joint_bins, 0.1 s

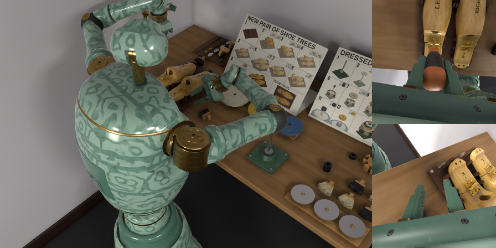R joints 89 12 -93 86 -71 71 -132, 376 116 961, -51 60 -62, 31 80 51, 33. L joints 110 73 -80 114 153 -136 -88, 412 364 1088, 0 0 -100, -3 -100 0, 29. Torso joints 298. Base. Camera -345 -805 1982, 41 57 -71, 77 -63 -6

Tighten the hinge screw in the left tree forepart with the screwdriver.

128 128 128 128 128 128 128 76 134 129 121 129 127 131 169 44 128 128 128 128
